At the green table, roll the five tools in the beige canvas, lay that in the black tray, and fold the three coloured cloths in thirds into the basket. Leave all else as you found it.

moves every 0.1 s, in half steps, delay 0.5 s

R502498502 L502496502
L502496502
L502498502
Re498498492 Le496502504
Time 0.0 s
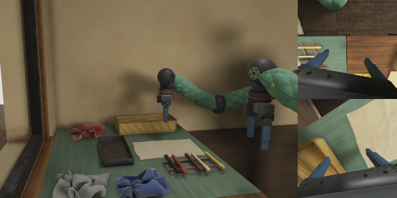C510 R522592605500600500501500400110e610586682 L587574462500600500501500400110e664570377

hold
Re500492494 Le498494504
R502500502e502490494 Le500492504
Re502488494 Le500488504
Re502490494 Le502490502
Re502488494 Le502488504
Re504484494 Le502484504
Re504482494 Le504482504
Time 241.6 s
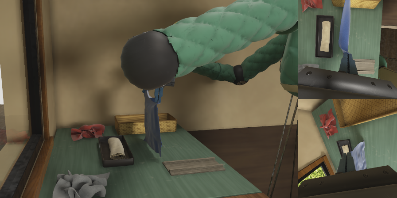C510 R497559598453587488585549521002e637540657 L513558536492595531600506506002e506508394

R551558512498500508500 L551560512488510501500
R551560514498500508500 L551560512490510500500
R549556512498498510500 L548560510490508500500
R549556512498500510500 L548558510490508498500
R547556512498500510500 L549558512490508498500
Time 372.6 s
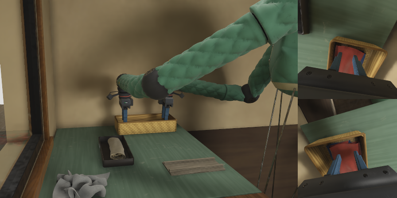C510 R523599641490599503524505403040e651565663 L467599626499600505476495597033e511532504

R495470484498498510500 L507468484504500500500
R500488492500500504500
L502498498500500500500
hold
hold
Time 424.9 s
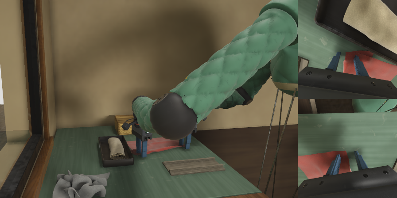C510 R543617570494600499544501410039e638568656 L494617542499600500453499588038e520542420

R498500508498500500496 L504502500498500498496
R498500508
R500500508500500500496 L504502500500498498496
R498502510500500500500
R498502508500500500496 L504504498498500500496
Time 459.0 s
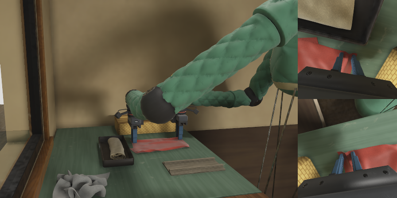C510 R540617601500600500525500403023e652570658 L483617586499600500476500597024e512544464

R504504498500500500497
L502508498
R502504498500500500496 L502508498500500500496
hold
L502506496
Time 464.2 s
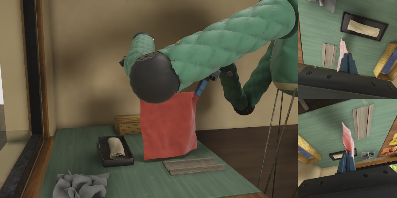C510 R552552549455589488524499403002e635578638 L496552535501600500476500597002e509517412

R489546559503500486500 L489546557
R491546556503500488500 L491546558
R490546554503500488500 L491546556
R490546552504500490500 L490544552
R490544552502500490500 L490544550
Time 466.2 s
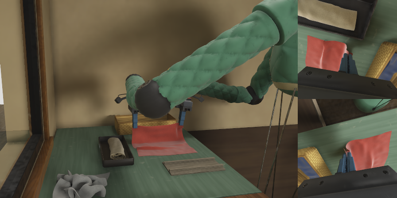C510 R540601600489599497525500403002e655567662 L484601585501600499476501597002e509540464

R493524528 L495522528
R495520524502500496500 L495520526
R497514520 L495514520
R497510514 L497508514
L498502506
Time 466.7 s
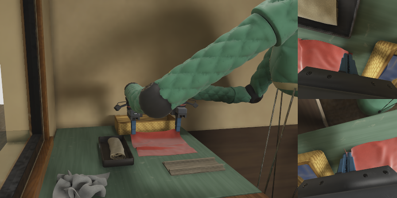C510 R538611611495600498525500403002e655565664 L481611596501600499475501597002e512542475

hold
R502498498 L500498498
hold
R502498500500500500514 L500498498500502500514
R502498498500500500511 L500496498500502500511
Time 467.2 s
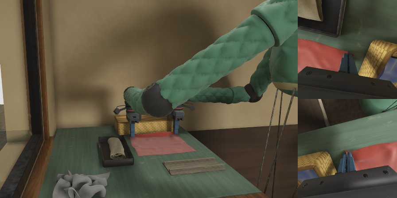C510 R536615617497600499524500403002e655565664 L480616602501600499476501597002e513543481

hold
R500496498
hold
hold
R502496498500500500508 L502496498502500500509
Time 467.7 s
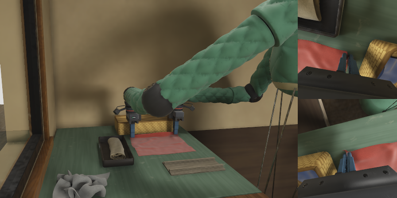C510 R536616617497600499524500403013e655565665 L479616602501600499476501597016e513543482

hold
R502492498500500500512 L502492498500500500512
R500480496 L502478498
R500468496 L500466498500500502503
R502460496 L500460496
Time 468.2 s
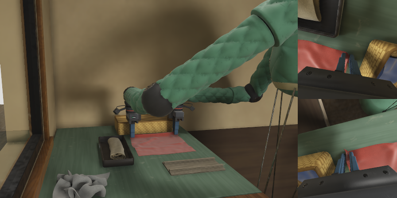C510 R536615617497600499525500403013e655565665 L479616602501600500476500597013e513543481

R502462494502502500511 L504460492502500500508
R503470484 L505470482
R507480470500500500512 L506480466500500500512
R512488449 L510488448
R513490435500500500505 L513490435500500500506e494498446
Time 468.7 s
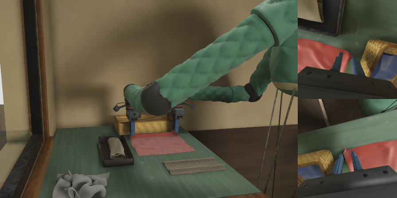C510 R536610617497600499525499403025e655564666 L479610602500600500476500597028e512541480

R515492427 L515494427
R517494425 L515494425
R517500427 L517500425
R519506427 L517506425
R517514427 L517514425
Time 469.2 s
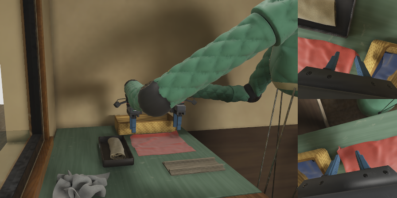C510 R538606607497600499524500403053e653566663 L481606593500600500476500597054e510540469

R515518429500500498500 L517516429
R513520441 L513520439
R512520455500500498500 L512522455
R507522478502500498500 L507520476
R504522490 L506520490
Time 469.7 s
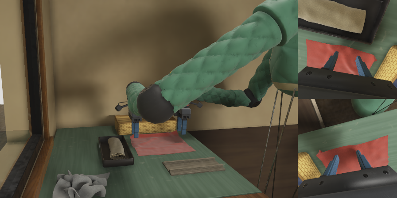C510 R543607589497600499524500403053e650572654 L485607574500600501476499597054e511541450

R502522498500500498500 L504522498
R504520500500500498500 L502522500
R502512500500500498500 L502512500
hold
hold
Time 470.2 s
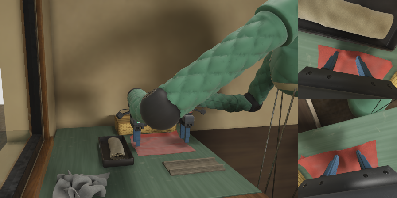C510 R544613579499600500524500403053e649576648 L487613563500600501476499597054e514542441

hold
hold
hold
R502498504 L502496502
hold
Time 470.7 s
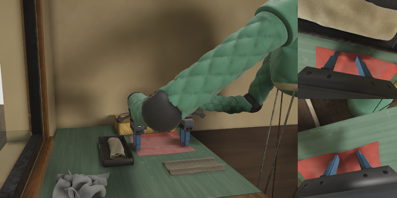C510 R545616578500600500524500403053e649577647 L488616563500600500476500597054e515543441

L502498502
hold
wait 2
R502502498 L504502500
R502506498 L504508500
R502506500 L504510500
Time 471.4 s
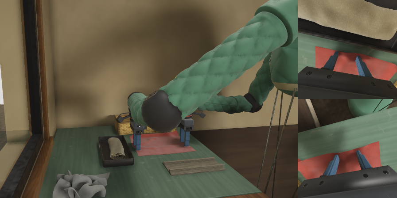C510 R545616579500600500524500403053e649577648 L488616564500600500476500597054e514543441

R502504500 L504510500
R502506500
L504508500
hold
R502504500 L504506500
hold
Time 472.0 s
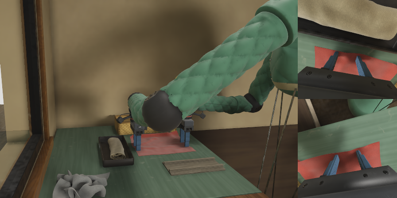C510 R545617579500600500524500403054e649577647 L488617564500600500476500597054e515543442

R502504500500500500496 L504506500500500500496
hold
R502504500500500500496 L504506500502500500496
R502504500500500500496 L504504500502500500496
L504506500500500500496
L502506500500500500496
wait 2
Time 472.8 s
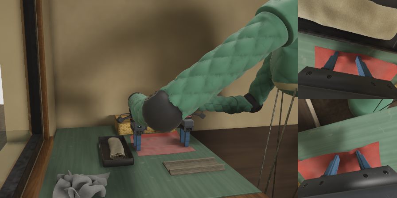C510 R545617579500600500524500403050e649577647 L488617564499600500476500597051e515544442

R502504500500500500496 L504504500500500500496
hold
R502504500500500500496 L502506500502500500496
hold
R504504500500500500497
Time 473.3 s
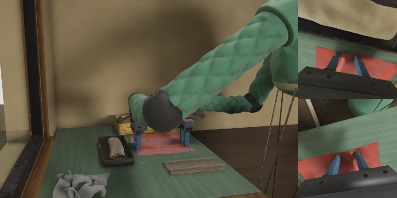C510 R545617579500600500524500403046e649577647 L488617564499600500476500597045e515544442

hold
R502504500500500500496 L502506500500500500496
hold
R502506500500500500497 L504506500500500500496
hold
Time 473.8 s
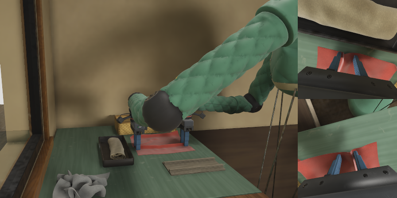C510 R544617579500600500524500403036e649577647 L488617564500600500476499597038e515544442

R502504500500500500496 L504506500500500500496
hold
R504504500500500500496 L502506498502500500496
hold
L502506498500500500497
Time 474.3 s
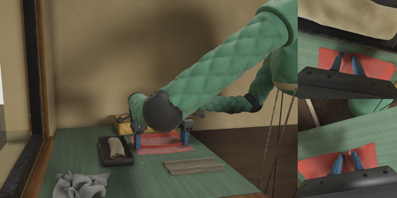C510 R545617579500600500524500403029e649577647 L488617564500600500476500597030e515544442

R502506500
R502506500500500500496 L502506500500500500496
hold
R504504500500500500496 L504506500500500500496
hold
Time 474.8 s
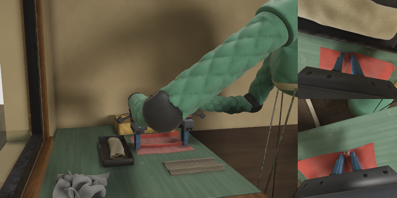C510 R545617579500600500524500403022e649577647 L488617564500600501476499597020e515544442

R502504500500500500496 L502506498500500500496
hold
R502506500500500500497 L504506498500500500497
hold
R502504500500500500497 L502506500500500500497
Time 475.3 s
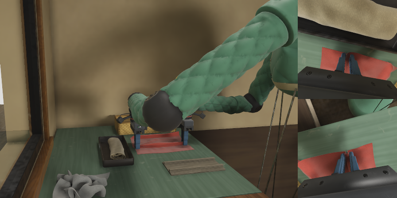C510 R545617579500600500524500403014e649577647 L488617564500600500476500597014e515544442

hold
R502504500500500500497
hold
hold
hold
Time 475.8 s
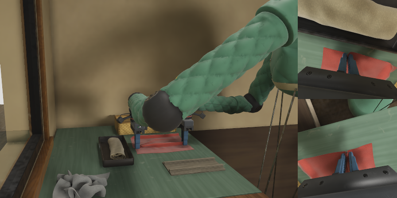C510 R545617579500600500524500403011e649577647 L488617564500600500476500597003e515544442

R502506500
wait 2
R502504500
R504502500 L502504498
R502500500 L502500498
R502496502 L502498498
R502492502 L502494500
R502486502 L502486500
R500474502498500504500 L502474504
R500462506498500506500 L500460506
R500452510498500506500 L500450510
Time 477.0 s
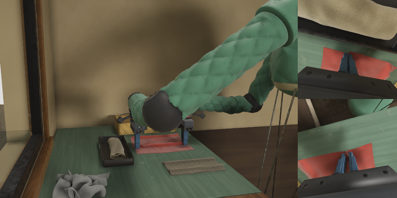C510 R544617579501600500524500403011e649577647 L488617564500600500476500597003e515544442

R499442512498498508500 L499442512
R495436514498500510500 L495436516
R493432518496500510500 L491430520
R491430524496500510500 L491428524
R489426529497500512500 L491424528
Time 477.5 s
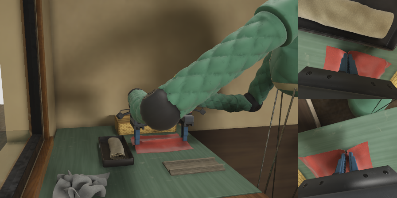C510 R544609580497600499524500403011e649575650 L488609565500600500476500597003e513541442

R487424531499500512500 L489424533
R487424533498500510500 L488424537
R486424539496500510500 L486422541
R484422545496500510500 L484422547
R484424549498500510500 L484424551
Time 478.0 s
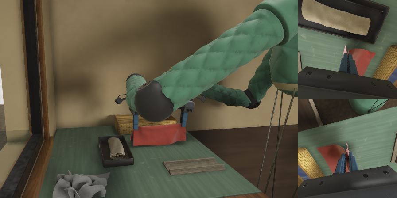C510 R542592586488599496524500403011e649571655 L485592571500600500476500597003e508536446

R484428551498500510500 L482426553
R482432555498500510500 L482430555
R484442551498500508500 L484440551
R486450549498500506500 L486450549
R486458545498500506500 L486458543
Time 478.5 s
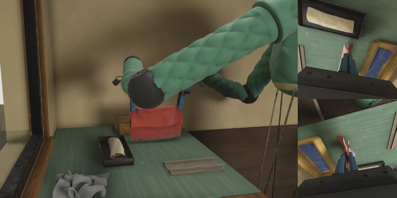C510 R537572596479598494525500403011e647565663 L481573582500600500476500597003e503528458

R488464541500500506500 L490464540
R490468539500500506500 L490468539
R490474539 L490474539
R492482534498500504500 L490480535
R495488520 L495490520
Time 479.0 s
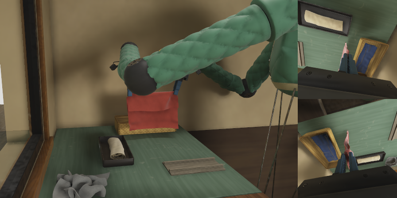C510 R533558610472596492525499403011e648558671 L476558596500600500476500597003e499521473

hold
R502496496
hold
hold
hold
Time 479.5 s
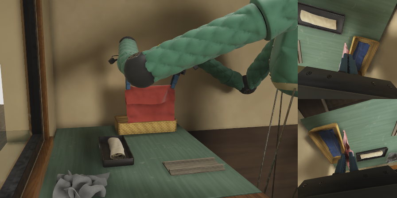C510 R530553620468594491525499403011e650554675 L474553606500600500476500597003e499518483

R502498496 L502498498
L502498496
hold
hold
L500496496
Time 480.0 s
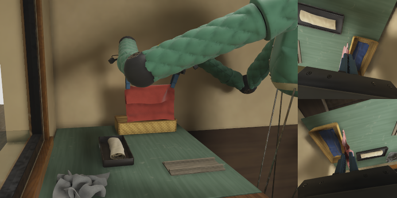C510 R530553620468594491525500403011e650554675 L474553605500600500476500597003e499518483

hold
hold
hold
hold
hold
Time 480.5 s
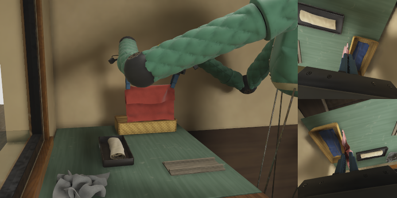C510 R530553619468594491525500403011e650554675 L474553605500600500476500597003e499518482

hold
R495494514502502500500 L497492516
R489490533 L490488535
R488490543 L488488545
R490494540500500498500 L490494539500500500500
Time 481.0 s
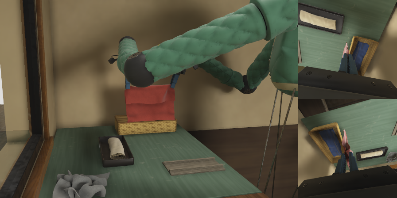C510 R530553620468594491525500403011e650554675 L474553605500600500476500597003e498518482

R490498539 L492500536
R492504534502500498500 L489504533
R493510526502500498500 L493508528
R495512518502500498500 L495512518
R496518510502500496500 L498518510
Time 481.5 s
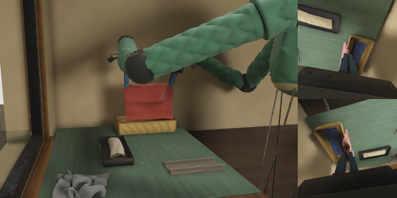C510 R528552628468595492524500403011e650551677 L471552614500600500476500597003e499515491

R500522502502500496500 L500522502
R502528498502500494500 L500528498
R502530498502502494500 L500530496
R500530498502502494500 L502530498
R500528498502500494500 L502528498
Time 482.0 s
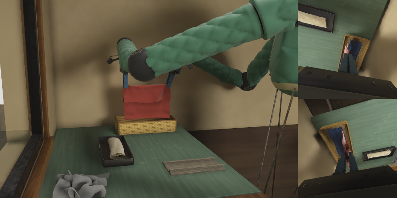C510 R525555635471595493524500403011e651549679 L469555621500600500476500597003e501515498

R502524500504500494500 L502524500502500500500
R502520500506500496500 L500520500
R500516500506500496500 L500516500504500502500
R500514502506500498500 L500512502506500502500
R498510506506502498500 L498510506508500502500
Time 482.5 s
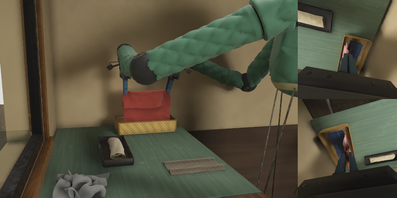C510 R525564635476597494524500403011e651551678 L469564621500600500476500597003e502518498

R499508512508502500500 L498508510506500502500
R497504518508500500500 L497506518506500502500
R495504524508500500500 L495504524506500502500
R493504528506500500500 L495504528508500502500
R493506526506502502500 L495506528508500502500
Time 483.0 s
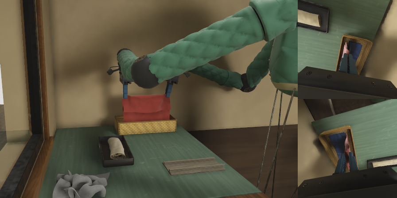C510 R525569636479598499523504403011e650551677 L469569622499600504476496597003e503521498

R495508526508502502500 L493510524508500502500
R495512524508500500500 L493510524508500502500
R495516524508500500500 L495514524508500504500e512500534
R493518526508502500500 L495518526508500504500e514500535
R495520526510502500500 L495520524508500502500e514502535
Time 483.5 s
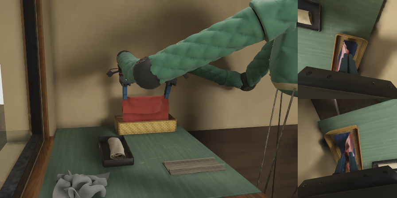C510 R523571643479598505523510403011e650549679 L467571629498600509476490597003e505522502

R495522524508500500500 L495522524508500502500
R495522522508500500500 L495522522508500502500
R495520522508502500500 L497520522508500502500
R495520520 L497520518506500502500
R497518516506500500500 L497520516504500502500
